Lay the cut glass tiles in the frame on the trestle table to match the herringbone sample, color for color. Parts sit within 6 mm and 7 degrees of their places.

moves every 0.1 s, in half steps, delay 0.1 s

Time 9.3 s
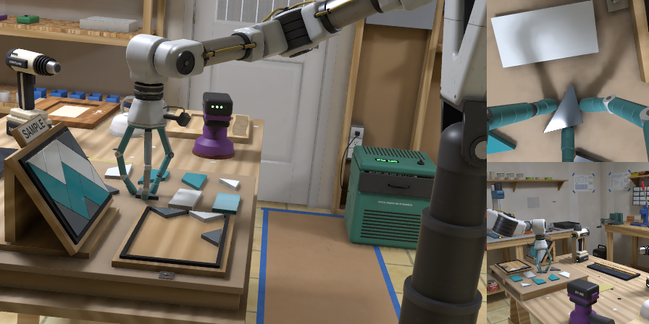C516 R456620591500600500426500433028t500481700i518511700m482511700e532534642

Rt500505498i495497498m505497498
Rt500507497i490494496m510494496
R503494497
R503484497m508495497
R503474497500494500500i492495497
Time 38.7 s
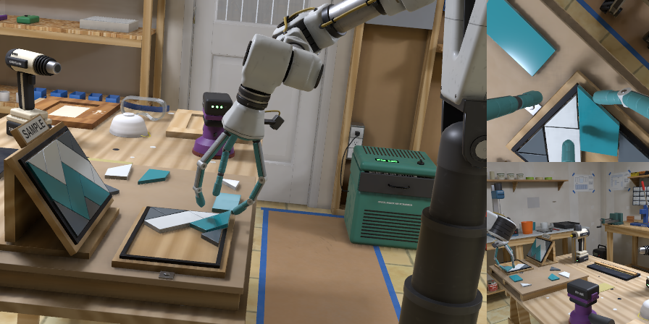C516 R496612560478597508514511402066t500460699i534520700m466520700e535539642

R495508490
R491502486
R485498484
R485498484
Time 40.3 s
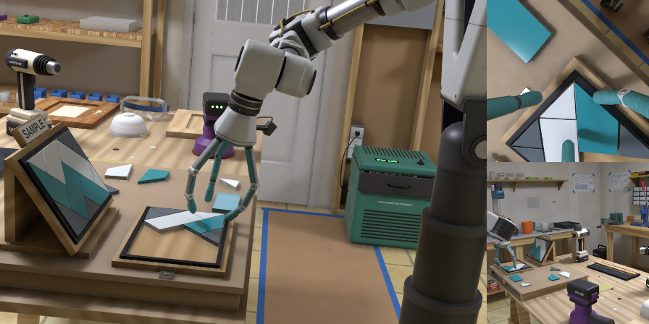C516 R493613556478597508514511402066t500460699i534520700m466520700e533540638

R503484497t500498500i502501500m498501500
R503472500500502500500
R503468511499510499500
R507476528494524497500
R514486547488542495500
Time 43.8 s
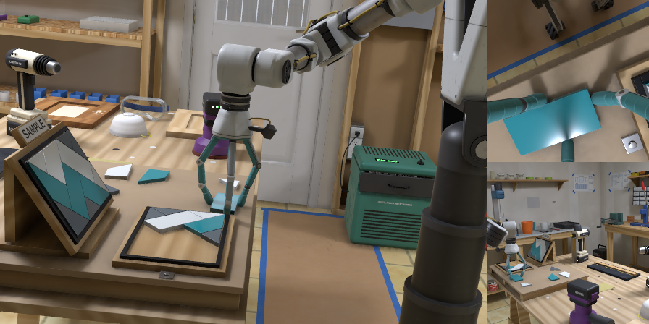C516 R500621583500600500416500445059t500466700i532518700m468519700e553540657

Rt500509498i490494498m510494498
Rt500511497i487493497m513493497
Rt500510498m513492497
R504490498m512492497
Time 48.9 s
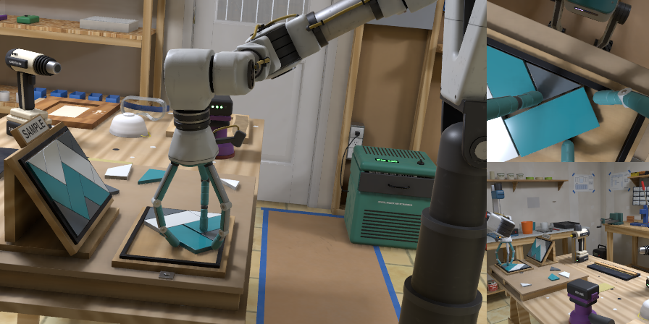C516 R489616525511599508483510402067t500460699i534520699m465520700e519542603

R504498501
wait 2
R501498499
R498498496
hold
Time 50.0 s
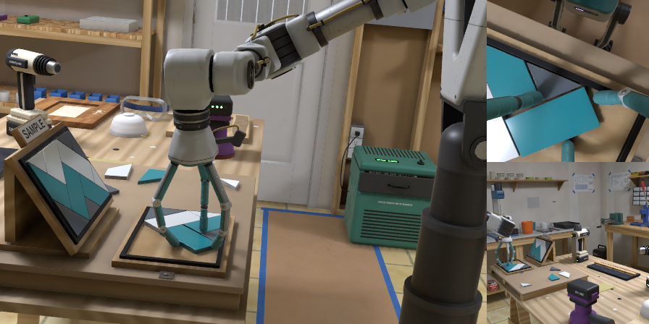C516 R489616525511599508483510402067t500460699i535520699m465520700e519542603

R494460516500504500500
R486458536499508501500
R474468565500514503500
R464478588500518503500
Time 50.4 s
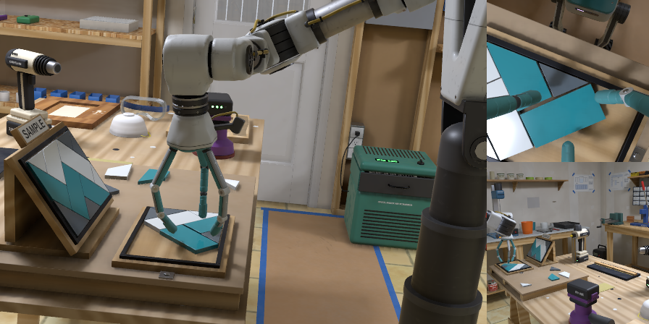C516 R486609531511599507479509403070t500459699i536521699m464521700e518539609

R453488606502520504500e513478581
R448494612500522506500
R445496612500524506500
R445496612500526506500
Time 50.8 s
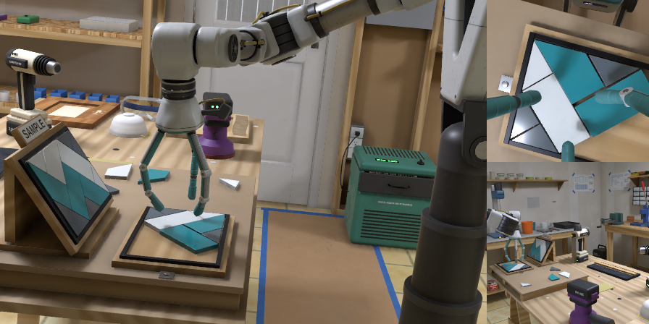C516 R478608550509599506466508406070t500459699i536521699m464521700e521536623

R445498612500526506500
R445498612500524506500
R445498612500524506500
R444496611499524504500
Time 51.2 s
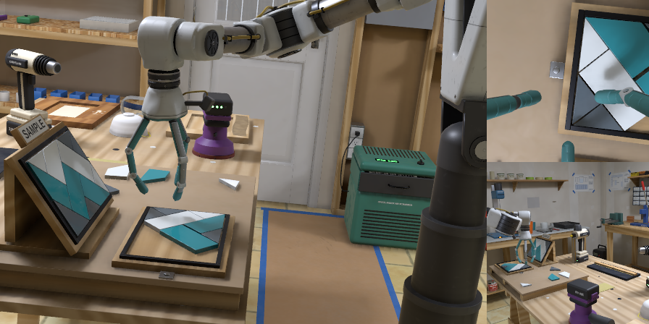C516 R468608569507600504452507412070t500459699i536521699m464521700e525534634

R442498609499526504500
R442498609499526504500
R441498608500524506500e512478532
R439496609500524506500
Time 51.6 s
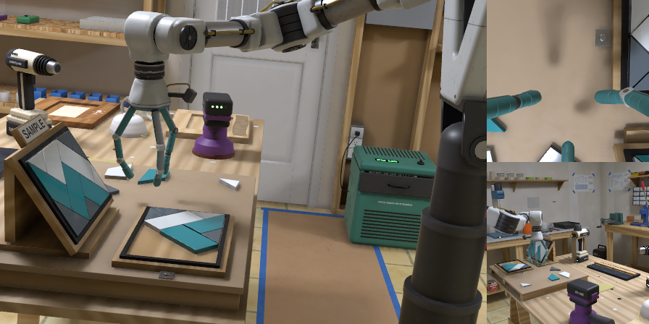C516 R456608591505600502438505422070t500459699i536521699m464521700e529531640

R438496608500524506500
R438496608499524504500
R438500605499524504500
R439504604499526504500
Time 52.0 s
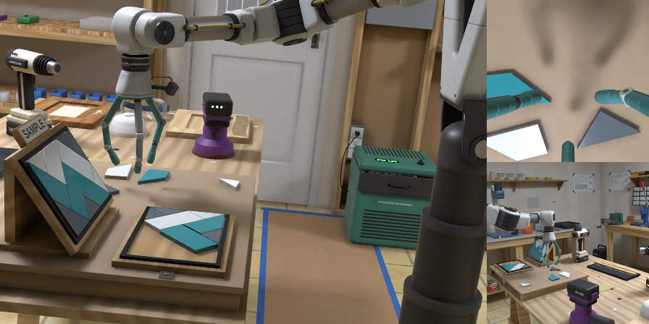C516 R446608607503600501429503430070t500459699i536521699m464521700e529528643

R447514592500524506500
R454522575500522506500
R470526548500518506500
R483526528499514504500
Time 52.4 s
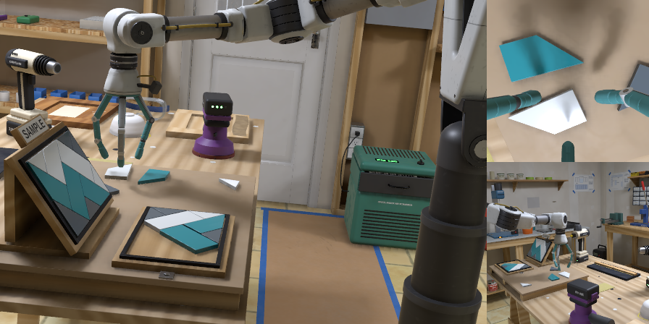C516 R437612622501600500420501440070t500459699i536521699m464521700e527527641

R495518512
hold
hold
hold
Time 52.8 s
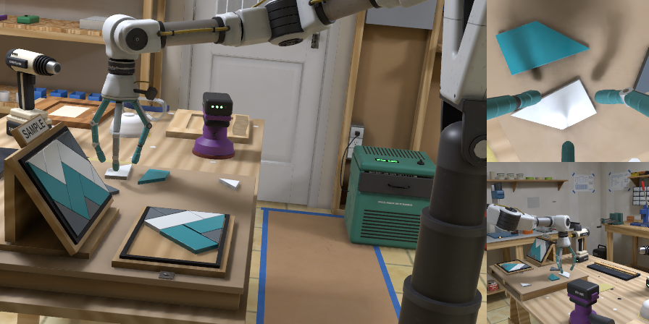C516 R436615623500600499418499443070t500459699i536521699m464521700e527528640

hold
hold
hold
R504496498
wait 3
R503510497
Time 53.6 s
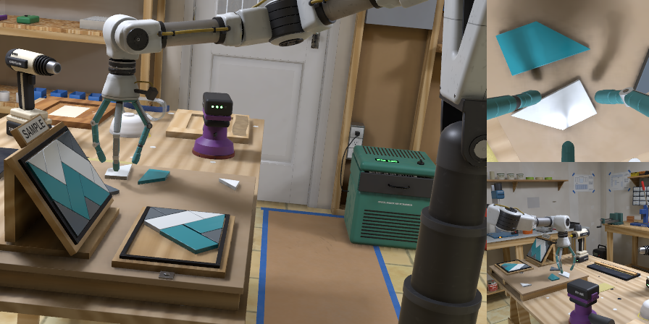C516 R436615623500600499418499443070t500459699i536521699m464521700e527528640

R501522499501500499500
R501532499
R501530499
R504518498
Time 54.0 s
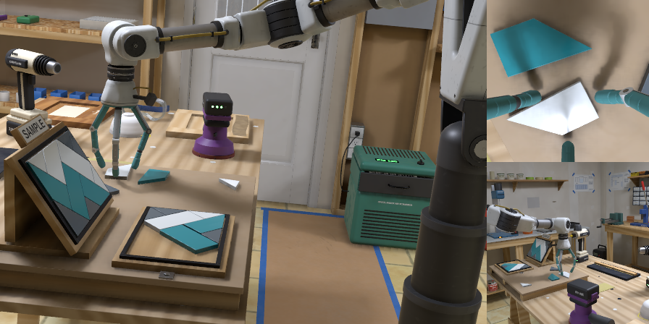C516 R436620623501600500418500443070t500459699i536521699m464521700e526530638

R504506498501500501500
hold
hold
hold
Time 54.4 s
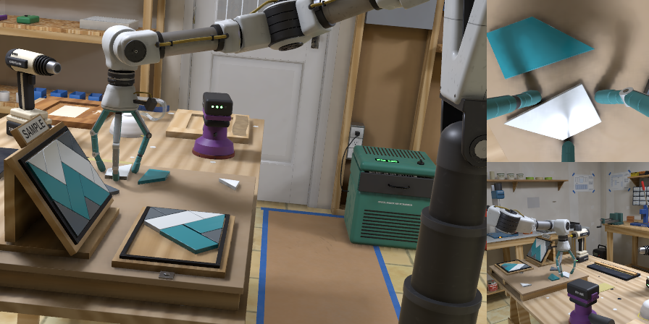C516 R436621623500600500418500443070t500459699i536521699m464521700e526531638

Rt500505500i496497500m504497500
hold
Rt500505500m504497500
Rt500505500i496498500m504497500
Ri496498500m505498500
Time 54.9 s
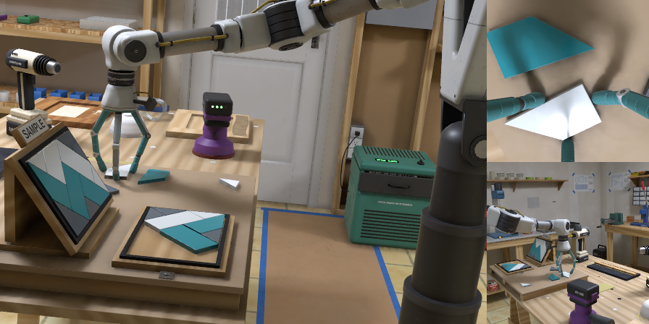C516 R436621623500600500418500443060t500465699i533519699m467519700e526531638

Rt500500501i496498500m505498500
Rt500502499m504498499
Rt500508498i491495498m509495498
Rt500510497i489493497m511493497
Ri489493498
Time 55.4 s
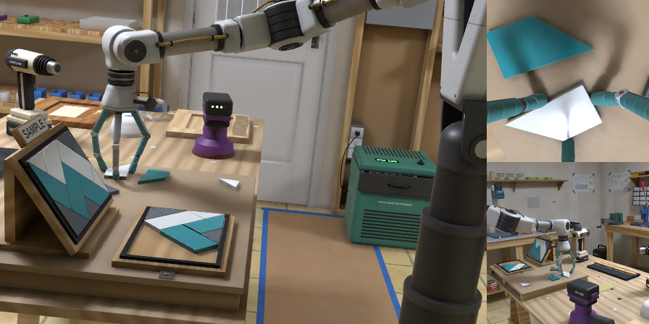C516 R436621623500600500418500443056t500467699i531517699m470518699e526531638

R503492497t500508499
R503484497m510492498
R504470496500498500500i490494498e498484509
R509458490501496501500
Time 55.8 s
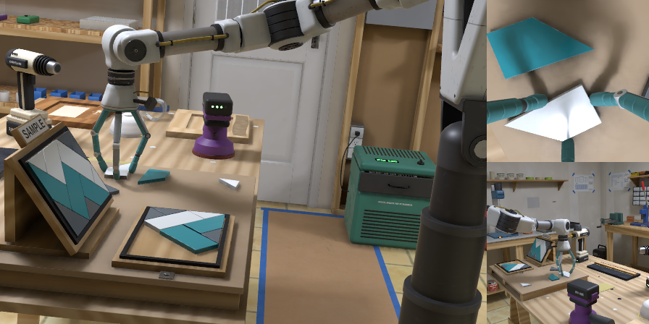C516 R436619623500600500418500443056t500467699i530517699m469518699e527530638

R520452475501492501500
R536452454503486500500
R549458431503482500500
R562470410503480500500
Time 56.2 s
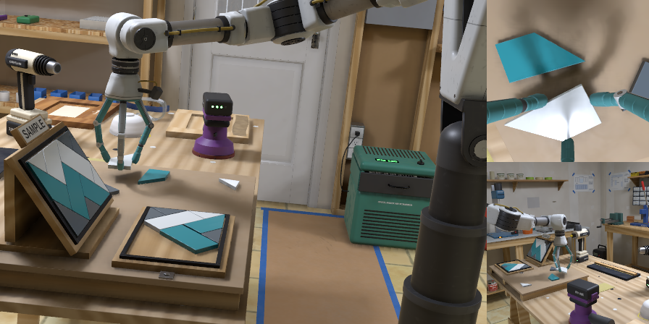C516 R441611617499600502422501437056t500467699i530517699m469517699e529528643

R567484396504480501500
R568492392504480501500
R563494388504478501500
R562496386503478500500e493514483
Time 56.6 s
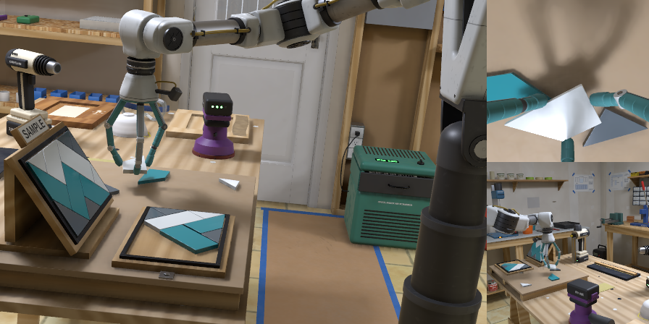C516 R452610599498600504430502428056t500467699i530517699m469517699e531530644

R557496382503478500500e486512474
R555498382504480498500
R550496381506478500500
R546498380504478498500
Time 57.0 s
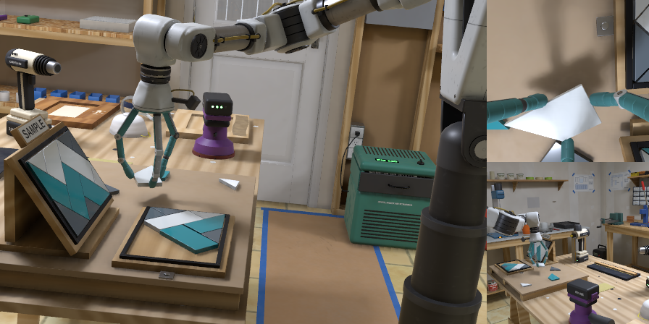C516 R461610579498600507440504420056t500467699i530517699m469517699e528533638

R542496379503478500500
R537498378503480500500
R533496374504480501500
R527498374506478500500
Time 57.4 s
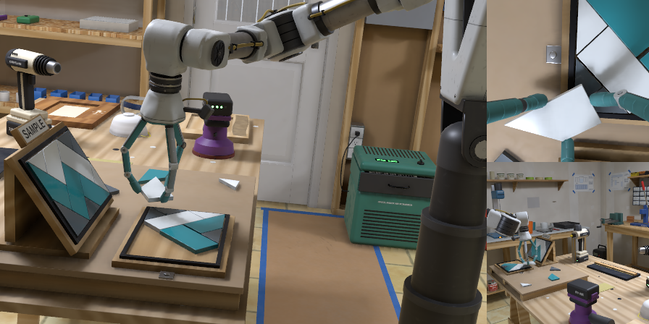C516 R467610559497600508451506413056t500467699i530517699m469517699e523537627

R521496371506478500500e465504407
R517498373504478498500e465500401
R511500380504480501500e471496404
R506504395504480501500i491494498m510492498
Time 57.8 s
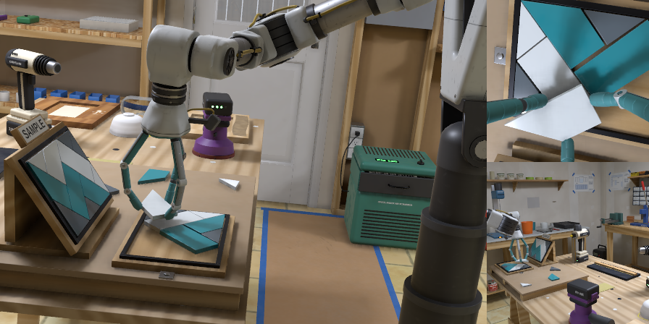C516 R470610537496599511463509408056t500467699i530517699m469517699e517537609

R503506419503484500500
R503510443503486500500
R501508466
hold
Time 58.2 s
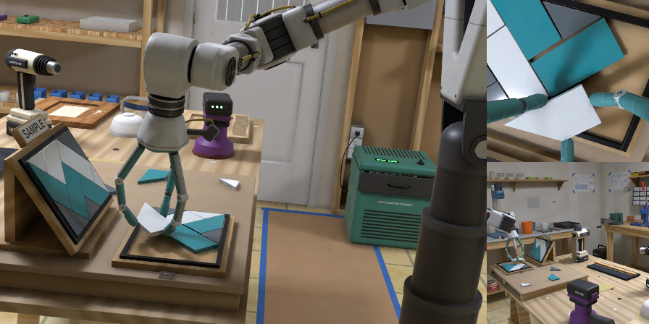C516 R470612526495599513471511405056t500467699i530517699m469517699e515537598

hold
R501498499
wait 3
R506504500501498501500
R507510501
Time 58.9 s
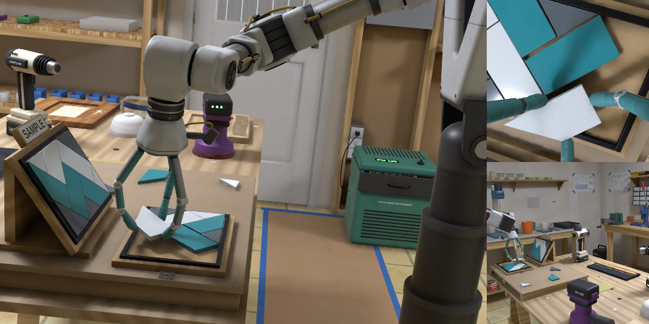C516 R469612525495599513471511405056t500467699i530517699m469517699e515537598

R507516501
R504516501
R503514500
R503512497
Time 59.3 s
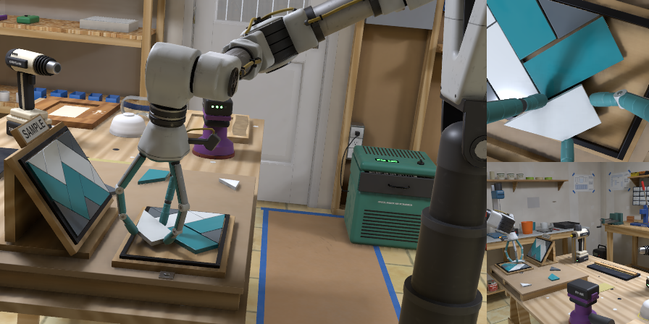C516 R470615526494599513472511405056t500467699i530517699m469517699e516539598

R503506497
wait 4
R501498499t500507499i494495499m507494499
Rt500502500i498498500m502498500
Rt500499500i501500500m499500500
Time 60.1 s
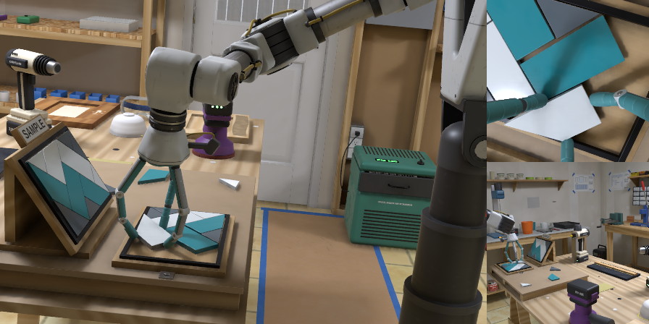C516 R470616526494599513472511405056t500467699i530517699m469517700e516539598

Rt500499500i501501500m499501500
Rt500499500i501501500m498501500
Rt500498500i502501500m498501500
Rt500497500i503502500m496502500
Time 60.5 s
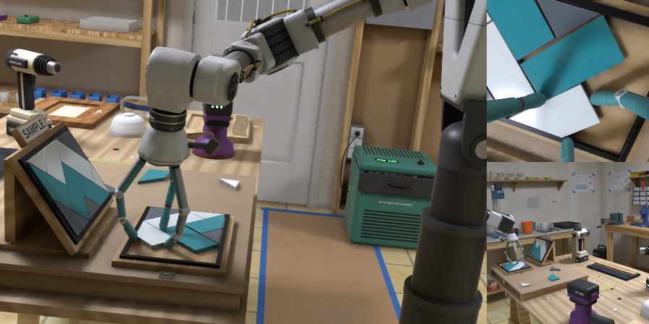C516 R470616526494599513472511405060t500464699i532518699m468518699e516539598

hold
Rm496502500
Rm499501500
hold
Ri501501500m501499500
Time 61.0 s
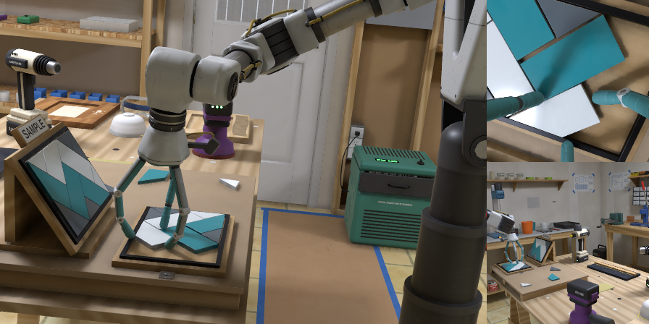C516 R470616526494599513472511405065t500462699i534519699m465519699e516539598

hold
hold
Ri501501500
hold
R501500499
Ri501501500m501500500
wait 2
R501486499
R503472503m501500500
R507458517500498500500t500499500
R515456537500496500500
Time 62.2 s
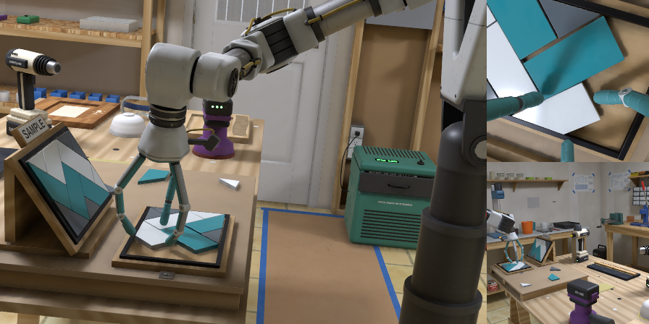C516 R470613527494599513472511405065t500462699i535520699m466519699e516538599

R526464569499494499500t500499500i499500500
R533476595497492497500
R540488614497490495500m500501500
R542494621497488495500e538488625
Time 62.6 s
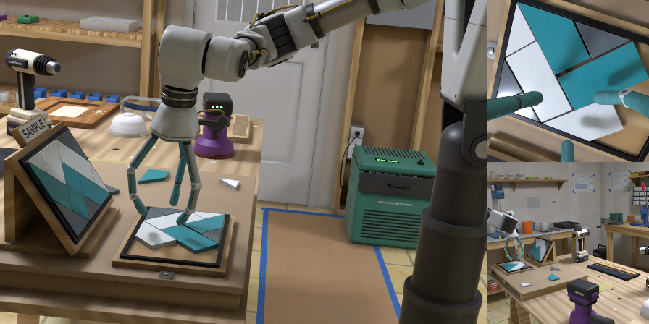C516 R475608541494599511477510403066t500461699i534520699m466520699e519537616

R542496621498486496500
R542496621497486497500
R543498620497486497500
R543498622496488496500
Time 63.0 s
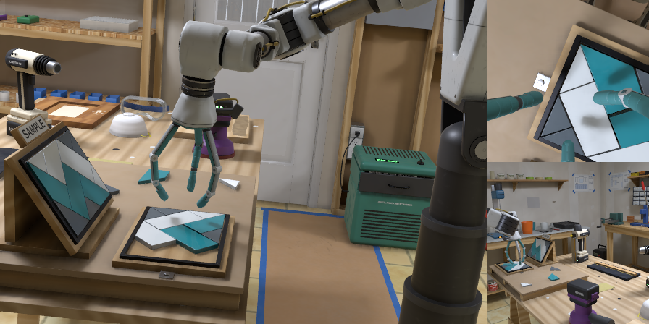C516 R482608562495600508485508401066t500461699i534520699m466520699e528534637

R545498621497488495500
R542496621497488495500
R542498621498486496500
R542498621497486497500
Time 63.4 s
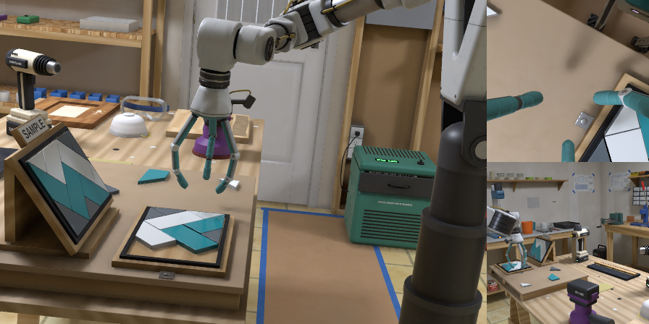C516 R489608583497600506492506400066t500461699i534520699m466520699e541529655

R543498622497486497500
R543498622496488496500
R542500621497488497500
R540502620497488497500
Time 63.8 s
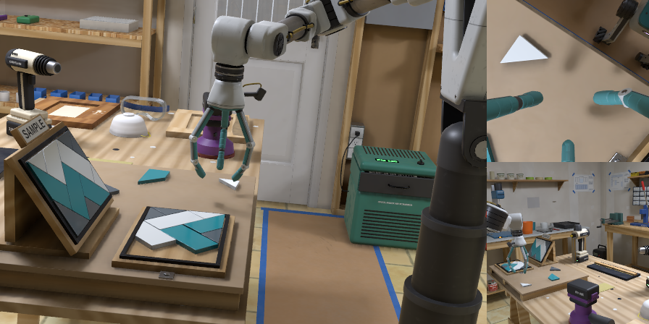C516 R497608605498600503500503400066t500461699i534520699m466520699e557520670

R537512606497488497500
R530522586497488497500
R521530557497490497500
R513530533
